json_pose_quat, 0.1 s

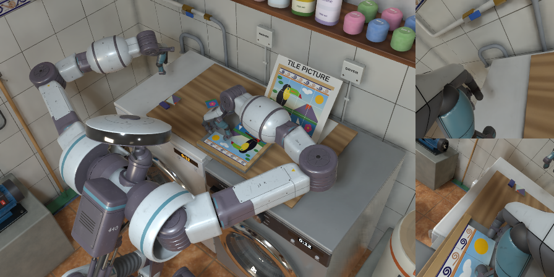R 595 69 45, 0 -17 -99, -4 98 -17, 38, tips 21 19 142, 22 100 144, 9 55 89. L 702 501 142, 1 1 -100, -77 -64 -2, 38, tips 23 -18 143, 23 -98 144, 9 -54 93. Base. Camera -248 -791 1314, 46 51 -73, 68 -73 -8
{"right": {"position": [0.595, 0.069, 0.045], "rotation": [0.002, 0.021, -0.996, 0.086], "gripper": 0.038, "thumb": [0.021, 0.019, 0.142], "index": [0.022, 0.100, 0.144], "middle": [0.009, 0.055, 0.089]}, "left": {"position": [0.702, 0.501, 0.142], "rotation": [0.009, -0.906, 0.423, -0.002], "gripper": 0.038, "thumb": [0.023, -0.018, 0.143], "index": [0.023, -0.098, 0.144], "middle": [0.009, -0.054, 0.093]}, "base": [0.000, 0.000, 0.000]}

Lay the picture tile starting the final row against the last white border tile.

{"right": {"position": [0.594, 0.076, 0.050], "rotation": [0.002, 0.021, -0.996, 0.087], "gripper": 0.036, "thumb": [0.020, 0.019, 0.142], "index": [0.022, 0.095, 0.144]}, "left": {"position": [0.700, 0.497, 0.138], "rotation": [0.009, -0.882, 0.471, -0.002], "gripper": 0.041, "thumb": [0.022, -0.016, 0.148], "index": [0.022, -0.101, 0.150]}}
